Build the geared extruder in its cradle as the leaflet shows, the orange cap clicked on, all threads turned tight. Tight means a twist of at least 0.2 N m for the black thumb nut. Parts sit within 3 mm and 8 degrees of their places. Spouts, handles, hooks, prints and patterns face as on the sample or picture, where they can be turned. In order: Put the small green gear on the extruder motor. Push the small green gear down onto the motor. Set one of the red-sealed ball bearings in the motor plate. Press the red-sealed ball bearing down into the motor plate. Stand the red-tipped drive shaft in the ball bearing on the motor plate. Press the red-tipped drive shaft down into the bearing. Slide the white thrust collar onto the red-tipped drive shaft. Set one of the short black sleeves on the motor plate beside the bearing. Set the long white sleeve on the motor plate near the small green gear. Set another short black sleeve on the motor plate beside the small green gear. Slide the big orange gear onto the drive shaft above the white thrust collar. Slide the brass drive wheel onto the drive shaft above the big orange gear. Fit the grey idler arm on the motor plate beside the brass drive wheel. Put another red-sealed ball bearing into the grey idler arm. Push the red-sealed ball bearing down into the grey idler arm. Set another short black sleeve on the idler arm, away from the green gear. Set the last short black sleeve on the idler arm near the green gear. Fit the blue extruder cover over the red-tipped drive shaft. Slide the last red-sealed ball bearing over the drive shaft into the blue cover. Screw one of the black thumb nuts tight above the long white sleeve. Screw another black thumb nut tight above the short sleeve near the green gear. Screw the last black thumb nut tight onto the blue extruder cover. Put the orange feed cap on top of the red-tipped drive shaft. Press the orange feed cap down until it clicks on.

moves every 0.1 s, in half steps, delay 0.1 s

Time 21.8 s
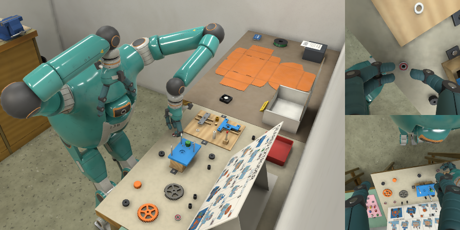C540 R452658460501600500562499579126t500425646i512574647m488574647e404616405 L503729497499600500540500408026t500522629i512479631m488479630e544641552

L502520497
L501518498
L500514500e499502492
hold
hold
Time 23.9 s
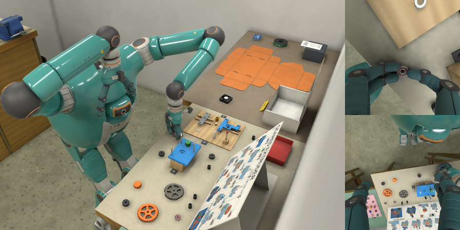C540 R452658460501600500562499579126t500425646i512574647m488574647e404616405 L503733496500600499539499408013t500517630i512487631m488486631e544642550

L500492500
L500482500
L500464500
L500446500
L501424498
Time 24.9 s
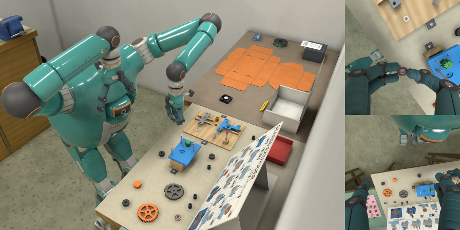C540 R452658460501600500562499579126t500425646i512574647m488574647e404616405 L505705488500600500546500411013t500517630i512487632m488486631e538628550

L517482395500472500500
L519488396500472500500
L516502409498476499500
L513516427498480499500
L510524454498488499500
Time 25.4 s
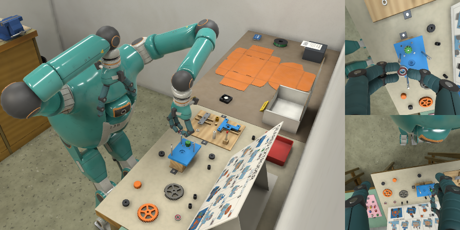C540 R452658459501600500562499579126t500425646i512574647m488574647e404616405 L510702462500600500566500425013t500517630i512487632m488486631e533630529

L505524481
L502514497
L500504500
L500500500
hold
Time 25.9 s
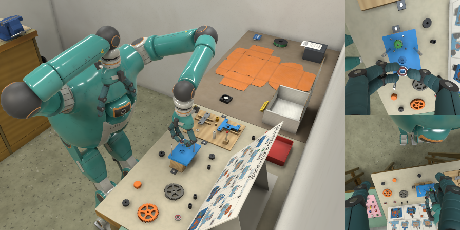C540 R452658460501600500562499579126t500425646i512574647m488574647e404616405 L511705458501600500568500427013t500517630i512487632m488486631e533632527

L500502500
L500508500
L500516500500498500500
L502528501
L502538501
L500542500502500501500e502512494
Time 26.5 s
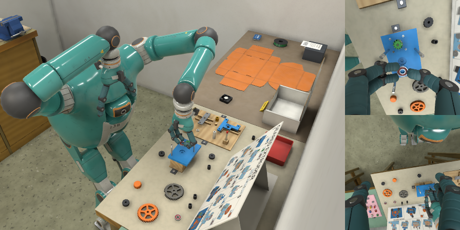C540 R452658460501600500562499579126t500425646i512574647m488574647e404616405 L511710458501600500569500428013t500517630i512487632m488486631e534635526

L500538500e500512490
L500528500
L500518500
L500508500
hold
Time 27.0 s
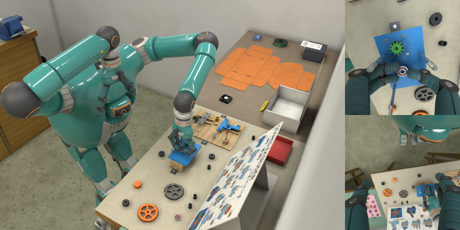C540 R452658460501600500562499579126t500425646i512574647m488574647e404616405 L511718458500600501569500428013t500517630i512487632m488486631e534637525

hold
L500502500
L502504501
L502508501
L500508500
L500506500
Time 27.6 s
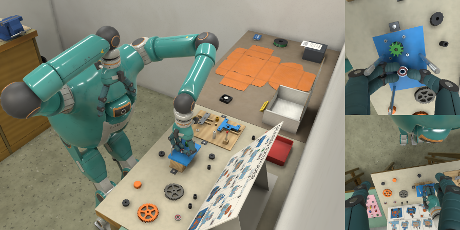C540 R452658460501600500562499579126t500425646i512574647m488574647e404616405 L511719458500600501569500428013t500517630i512487631m488486631e534637525

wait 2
L500504500t500496498i500504498m500504498
L500500500t500500501i500501500m500501500
Lt500502500i500498500m500498500
Lt500503500i500497500m500497500
L500492500t500505500i500495500m500495500
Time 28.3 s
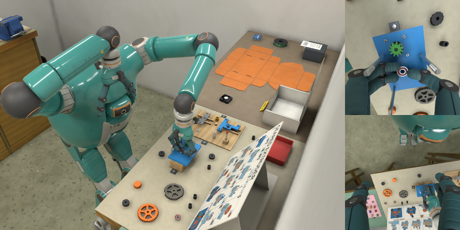C540 R452658459501600500562499579126t500425646i512574647m488574647e404616405 L511719458500600501569500428016t500518630i512486631m488485631e534638525

L498486503t500506500i500491500m500492500
L487486513i500493499m500494499
L479494521t500502499
L481504518
L489510511
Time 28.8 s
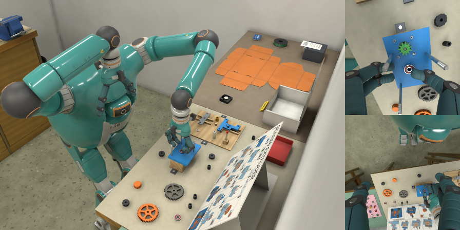C540 R452658460501600500562499579126t500425646i512574647m488574647e404616405 L507717461500600500569500428028t500523629i512478631m488478630e534635526

L496514505
L499516502
L500518500
L499520502
L498524503t500501503
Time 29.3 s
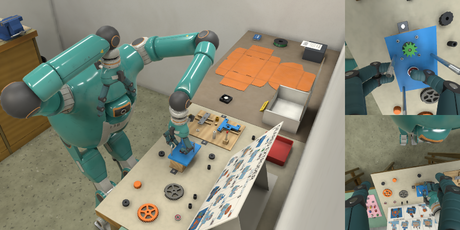C540 R452658460501600500562499579126t500425646i512574647m488574647e404616405 L507720462501600500569499428027t500522627i512478630m488478630e535637526

L498526503t500502504
L499526504t500502505i500500501
hold
Lt500503506
Lt500503506
Lt500504507i500500503
Lt500504508
L499520504
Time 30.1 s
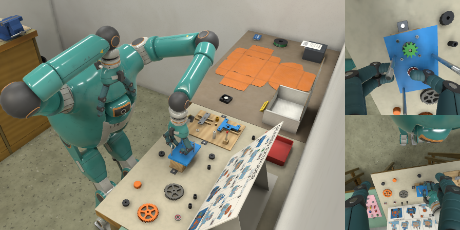C540 R452658460501600500562499579126t500425646i512574647m488574647e404616405 L507720461502600499569498428027t500521627i512478630m488478630e535637526

L499498504t500505508i500500503
L499470504
L500434503t500505505i500500499
L500406500t500500498
L508404503t500498495e486452522
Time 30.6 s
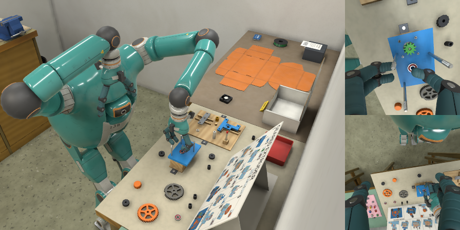C540 R452658459501600500562499579126t500425646i512574647m488574647e404616405 L507710462500600500569500428031t500526635i512478632m488478630e534631529

L520418507t500497495
L548446516500496500500
L571478526
L586512533500496500500
L592530535500496500500
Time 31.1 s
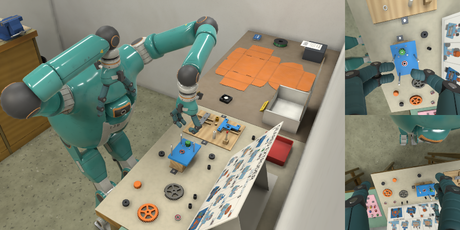C540 R452658460501600500562499579126t500425646i512574647m488574647e404616405 L518695466500600500570500429028t500523629i512478631m488478630e536628540

L594538534500496500500
L594538534500494500500
L594538534
L592536535498496499500e516524532
L583532530498496499500e511518529
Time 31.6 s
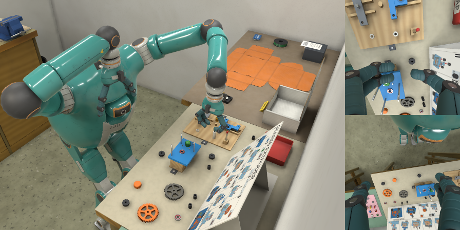C540 R452658460501600500562499579126t500425646i512574647m488574647e404616405 L544705476500600500573500432028t500523629i512478631m488478630e542636551

L569528525500496500500
L549520518
L529512512
L514504505
hold
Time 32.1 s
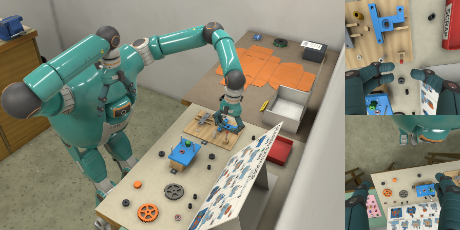C540 R452658460501600500562499579126t500425646i512574647m488574647e404617405 L558711482499600500575500433028t500523629i512478631m488478630e544639554

hold
hold
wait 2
L498500499
hold
hold
